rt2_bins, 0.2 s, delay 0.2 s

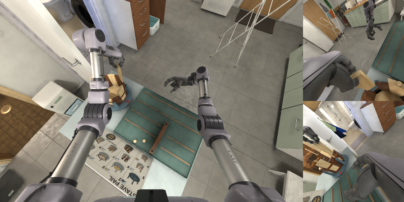R 576 -119 186, -55 78 -31, 82 43 -37, 64, tips 14 7 124, 24 86 125, 5 86 126, -11 40 66, -27 38 59. L 656 206 315, -6 9 -99, -53 84 11, 10, tips 15 -34 124, 21 -59 126, 5 -59 124, -12 -43 55, -28 -40 51. Base. Head 0 69. Camera 216 0 856, 36 0 -93, 0 -100 0

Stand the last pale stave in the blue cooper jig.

0 128 128 128 128 128 128 83 128 128 128 128 128 128 128 128 128 128 128 128 128 128 128 127 130 113 128 128 128 255 128 128 128 128 128 128 128 128 128 128 128 128 128 128 128 128 128 128 128 128
